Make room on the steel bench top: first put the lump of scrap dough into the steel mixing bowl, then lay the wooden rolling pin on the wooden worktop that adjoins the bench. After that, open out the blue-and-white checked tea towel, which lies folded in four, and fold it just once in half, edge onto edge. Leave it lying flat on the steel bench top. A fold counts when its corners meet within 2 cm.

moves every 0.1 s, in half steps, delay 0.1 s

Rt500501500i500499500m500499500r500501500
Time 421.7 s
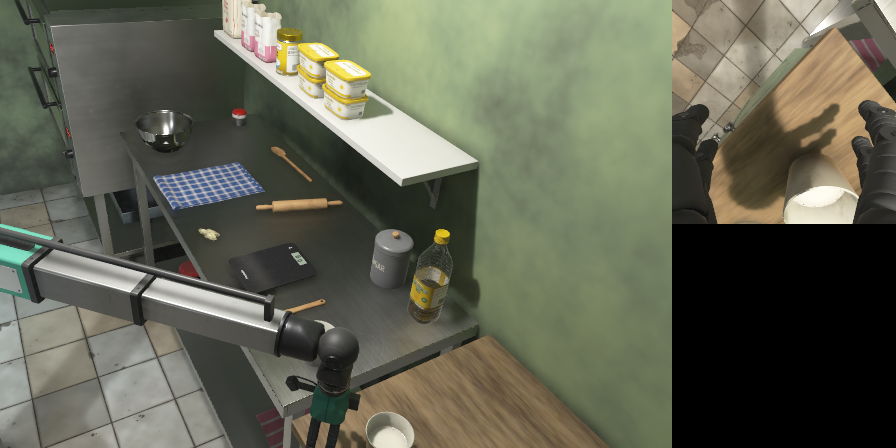C534 R519743419500600500524500597126t518426647i518574647m482574647r482426647e495682425

R486500517500508496500t500509500i500491500m500491500r500509500
R463500543503520488500t500512500i500488500m500488500r500512500
R442496566504528480500t500511500i500489500m500489500r500511500
R434494578504534476500t500507499i500490499m500490499r500510499
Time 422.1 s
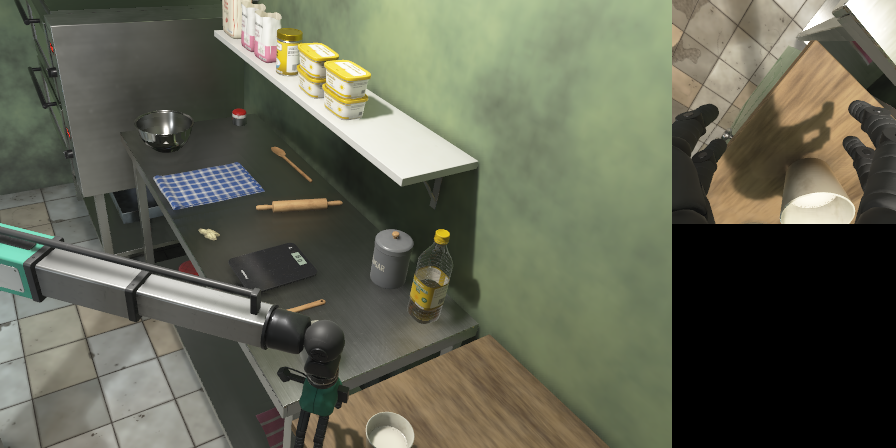C534 R514743425506600501534497594111t518437647i518563647m482563647r482437647e489682429

R431492584508538474500t500506500i500489500m500489500r500511500
R429490585511538475500t500505500i500489500m500489500r500511500
R430488587512536477500t500506500i500488500m500488500r500512500
R432486588514536478500t500507500i500489500m500489500r500511500
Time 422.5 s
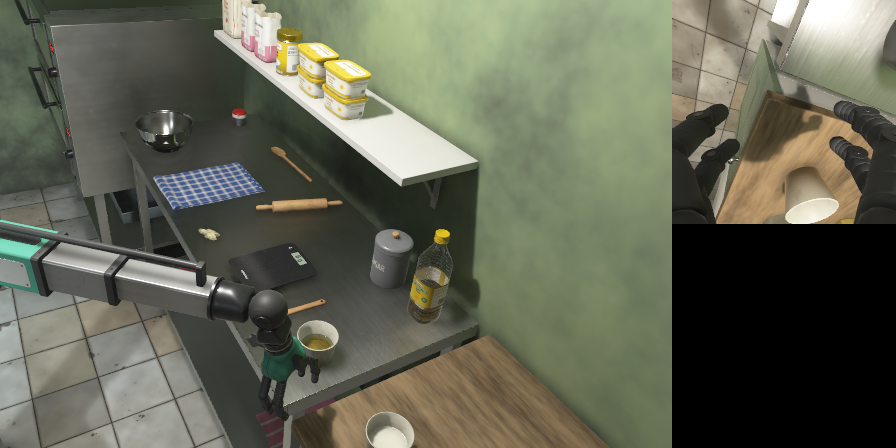C534 R499741444526597503557483580090t518445647i518550647m482550647r482450647e462682445

R434486587518536481500t500508500i500496500m500496500r500504500
R435486589520538482500t500509500i500495500m500495500r500505500
R439486593522538486500t500509500i500496500m500496500r500504500
R442486594524536489500t500498500i500498500m500498500r500502500
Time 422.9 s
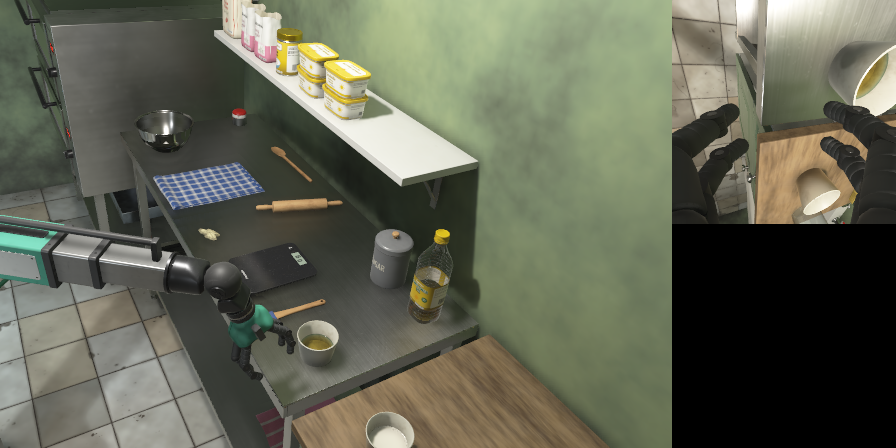C534 R485738464541591506574464557071t518455647i518542647m482542647r482458647e438682461

R446488595526536490500t500507500i500484498m500484498r500516498
R449490596528536494500t500504500i500499500m500499500r500501500
R452492597528534498500t500510499i500490499m500490499r500510499
R454494598529534502500t500501500i500506501m500506501r500494501
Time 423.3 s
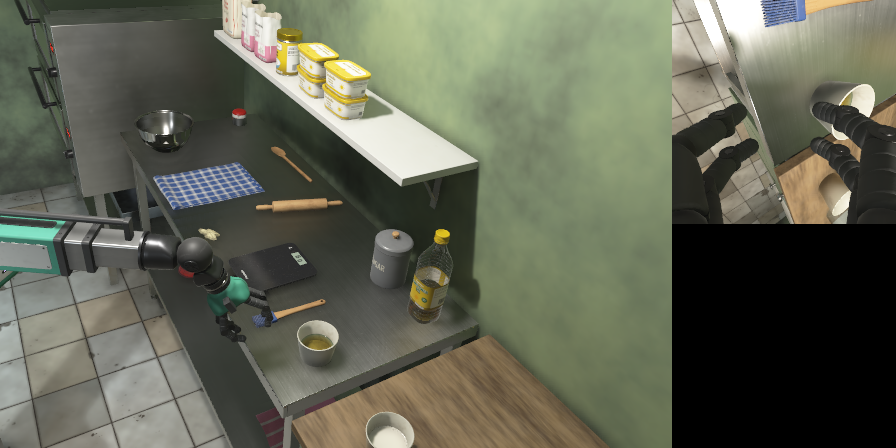C534 R473735486548587511583451527058t518461647i518534646m482534646r482466646e420682477

R458494596530534504500t500499500i500505500m500505500r500495500
R461494597531534506500
R462496596532534507500
R462496596532532507500
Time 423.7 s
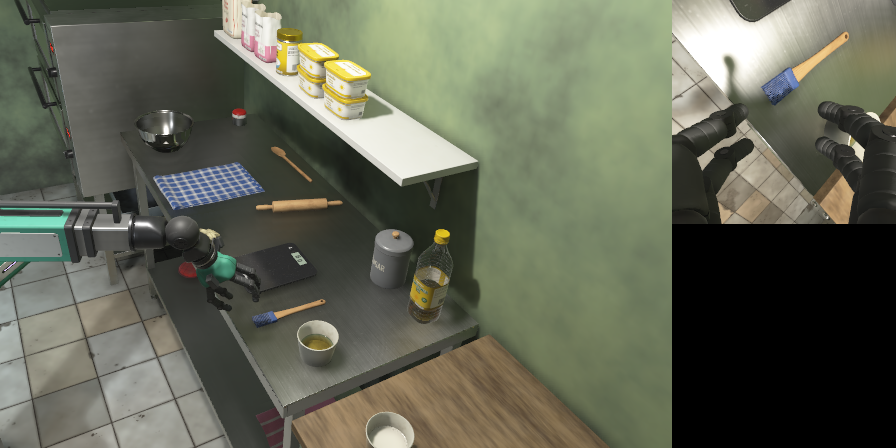C534 R464734508549585517587451492061t518461647i518538647m482538647r482462647e409682492

R462496596532532507500
R461496597530534508500
R461496597531534510500
R462496596531532510500
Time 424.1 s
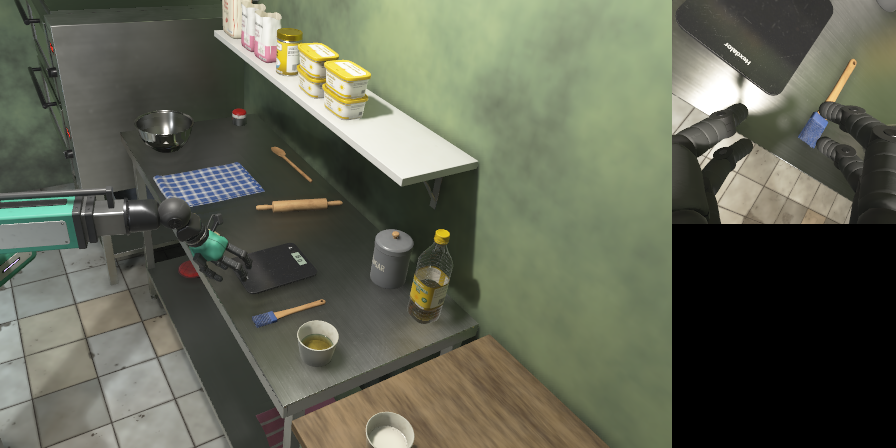C534 R455733530549584524583462460062t518461647i518539646m482539646r482461646e402681506

R462496596532530512500
R462494596532532512500
R462494596532532512500
R461494597533532514500
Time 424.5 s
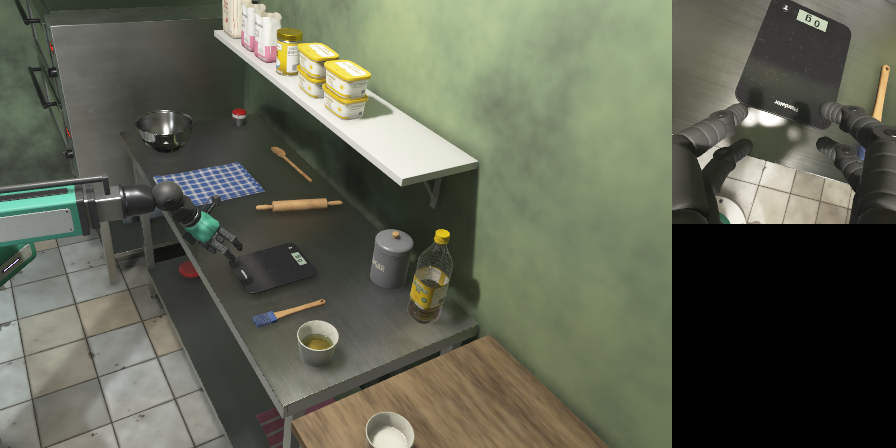C534 R446732552549581531572482433062t518461647i518539646m482539646r482461646e394681520

R462494596531530515500
R463492598531530515500
R462492596531530515500
R462492596530530517500
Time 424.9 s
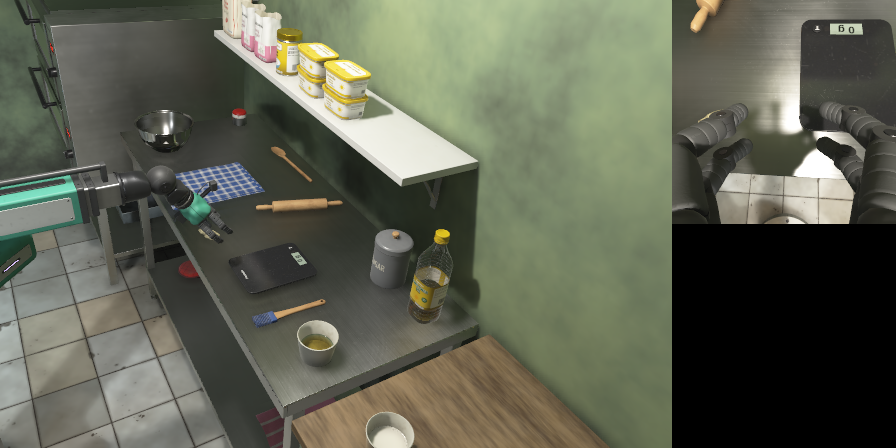C534 R438730574549579538555506416062t518461647i518539646m482539646r482461646e388682535

R462492596530530517500
R462490596530530517500
R465490586528526518500
R471492572524522515500
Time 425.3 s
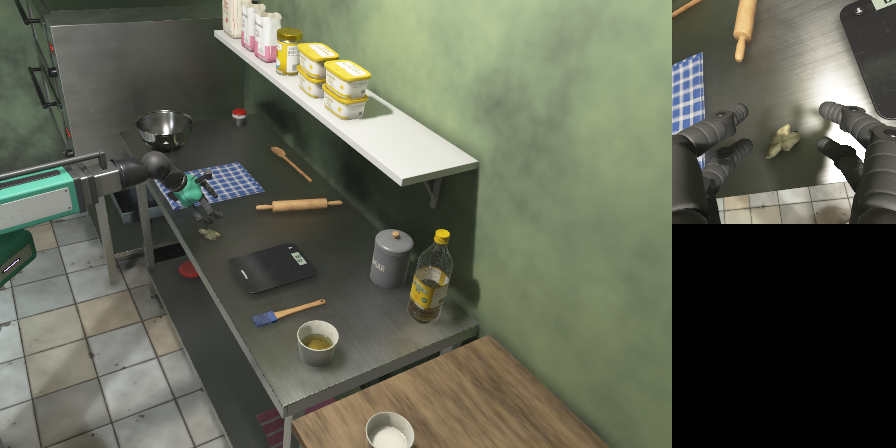C534 R429728595548576544532532411062t518461647i518539646m482539646r482461646e381682550

R482494548516514510500
R493498519
hold
R499500498502500499500
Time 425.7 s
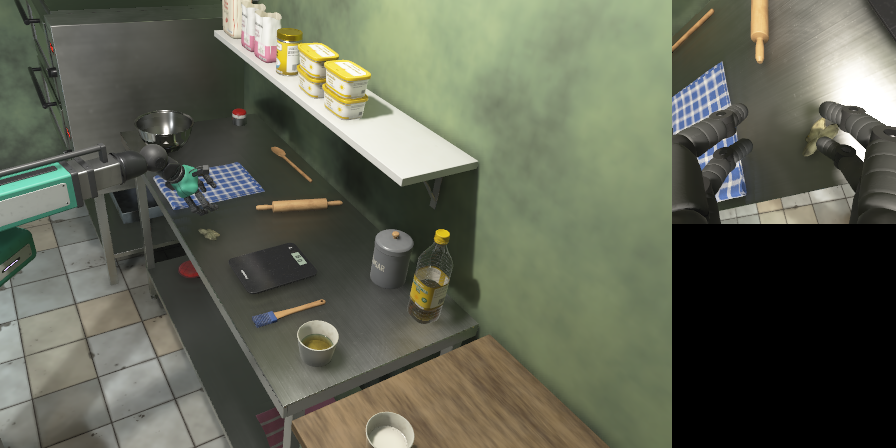C534 R426727604547575547522541412062t518461647i518539646m482539646r482461646e379681558

hold
hold
R502506499
R500520500e501520502
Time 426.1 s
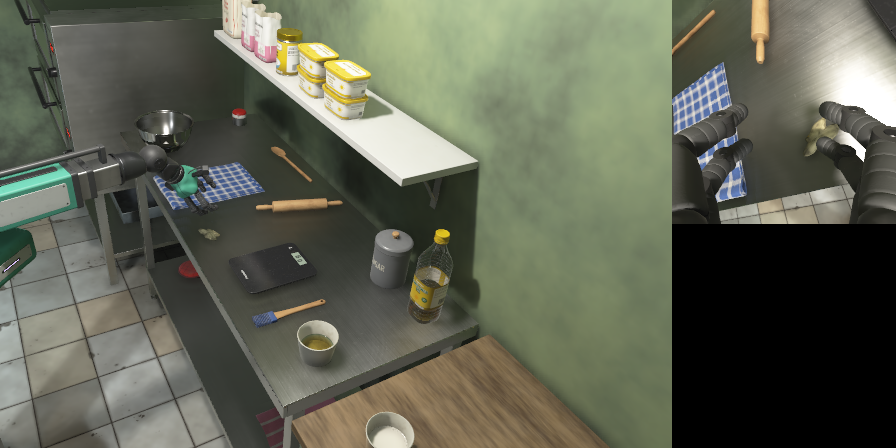C534 R426727604548574547522542412062t518461647i518539646m482539646r482461646e379682557

R500536500e501534502
R500548500e503542503
R500552500e504544505
R500548500e501542502
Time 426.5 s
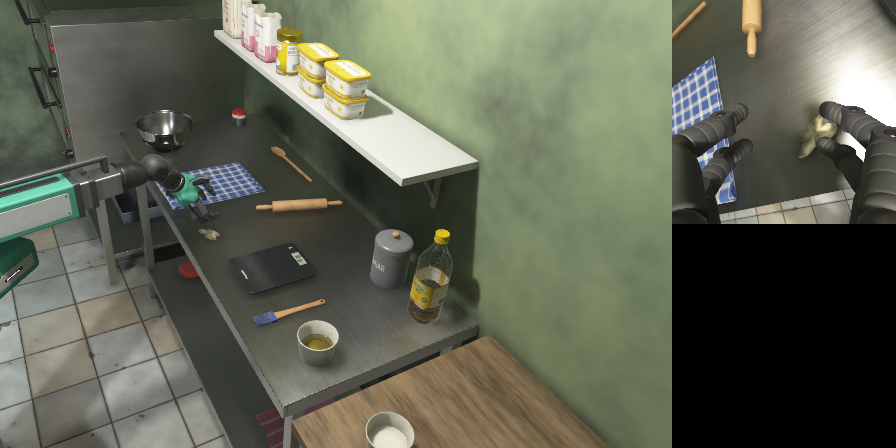C534 R426736604547575547522542412062t518461647i518539646m482539646r482461646e379688557

R500536500e499538498
R500518500e499520498
hold
hold
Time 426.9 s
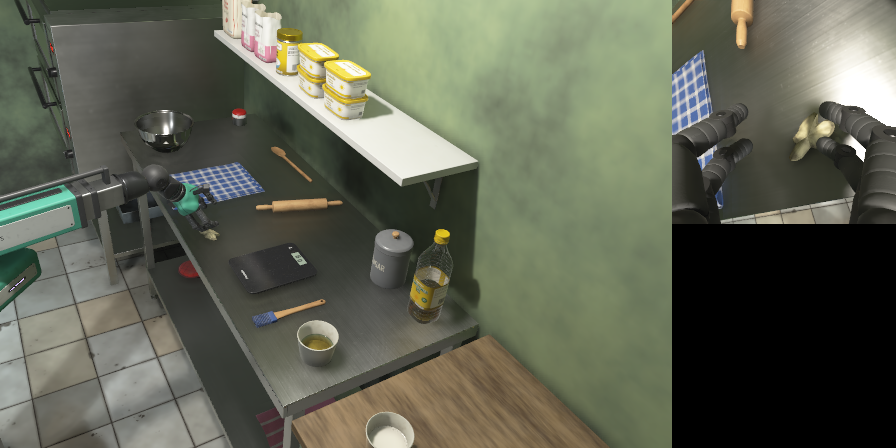C534 R426742604548574547522542412062t518461647i518539646m482539646r482461646e379696557

R500512500492510506500
R501526502484520514500
R500530504481524515500
R501530502479526516500
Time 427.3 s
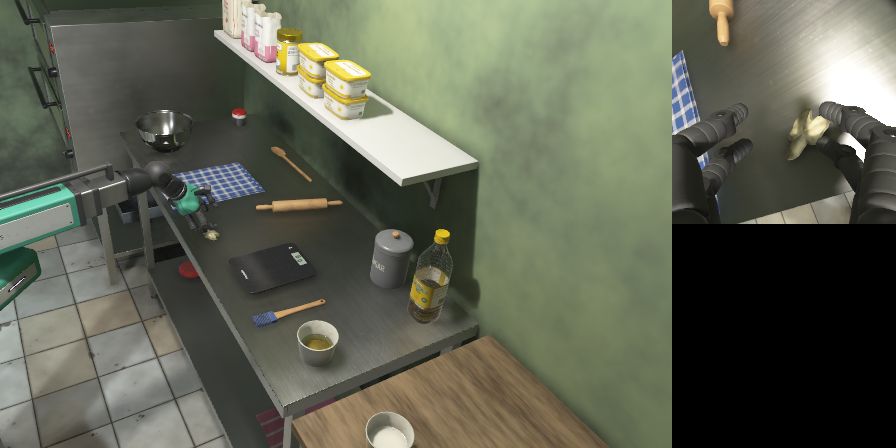C534 R426745604547580537511536407062t518461647i518539646m482539646r482461646e379696562

R501526502476528515500
R499522503475530513500
R499516503476530511500
R499512503478530510500
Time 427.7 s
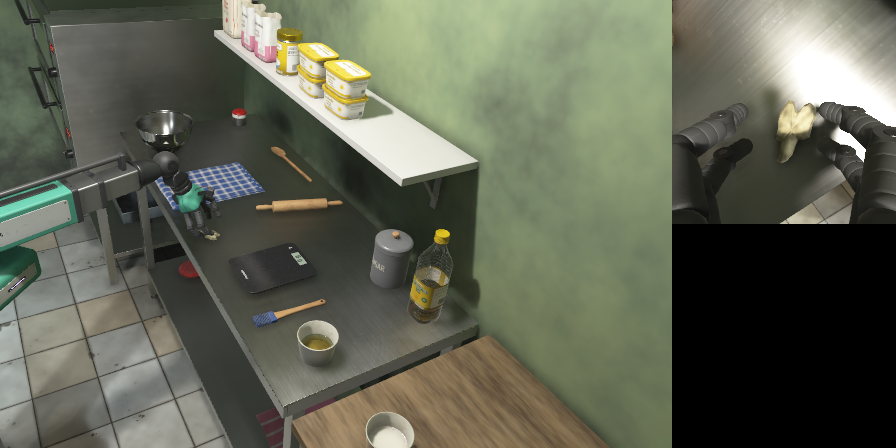C534 R426751603543590512486519403062t518461647i518539646m482539646r482461646e383696575

R501510502479530512500
R501510502481528515500
R503516501492518526500
R504520500504508533500
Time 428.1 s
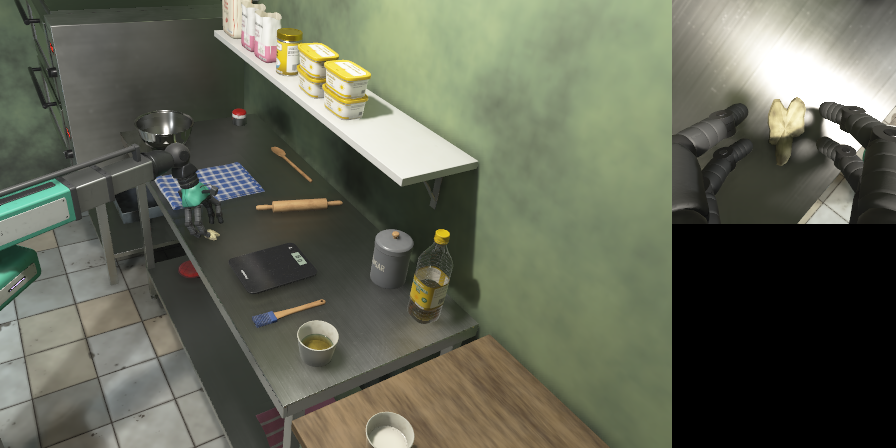C534 R425754603533594490465502406062t518461647i518539646m482539646r482461646e388696589

R505518498510502537500
R505514498514500535500
R505508498513500529500
R504502498509500520500
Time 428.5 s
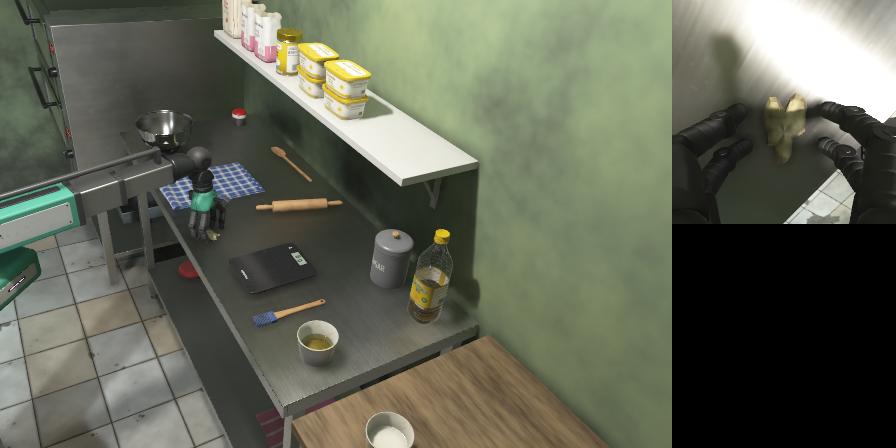C534 R426757603507600497462500407062t518461647i518539646m482539646r482461646e402696587

R503500501505500511500
R500500500
hold
hold
Rt500505500i500495500m500495500r500505500
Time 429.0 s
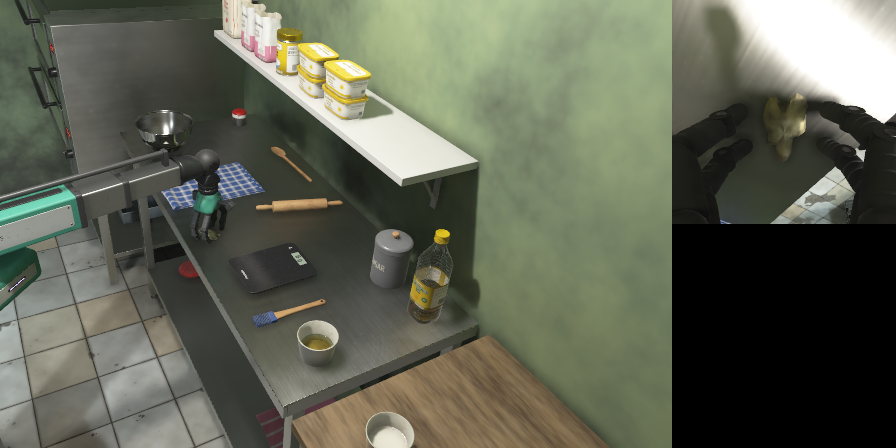C534 R426758603500600500462500407062t518461647i518539646m482539646r482461646e408696585

hold
Rt500505500i500495500m500495500r500505500
Rt500505500i500495500m500495500r500505500
Rt500505500i500495500m500495500r500505500
Rt500505500i500495500m500495500r500505500
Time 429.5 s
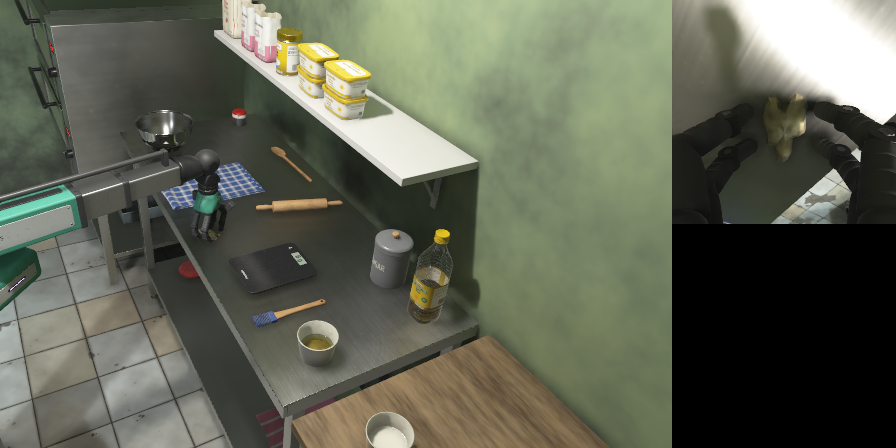C534 R426758603500600500462500407050t518467647i518533647m482533646r482467646e408696585

Rt500505500i500495500m500495500r500505500
Rt500505500i500495500m500495500r500505500
Rt500505500i500495500m500495500r500505500
Rt500505500i500495500m500495500r500505500
